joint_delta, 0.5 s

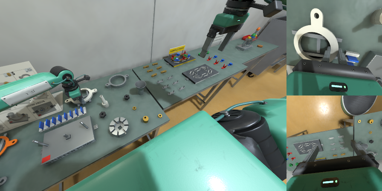R joints 32 115 -6 118 -57 103 -156, 336 -487 336, 0 0 -100, 0 100 0, 110. L joints 89 30 -98 89 -91 81 -28, 636 129 25, 0 0 -100, -100 -6 0, 24. Torso joints 577. Base. Camera 122 -38 524, 56 -30 -77, -48 -88 0

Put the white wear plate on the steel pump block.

R505497492504496497501500 L523503509506518520608476 T504 B500500500
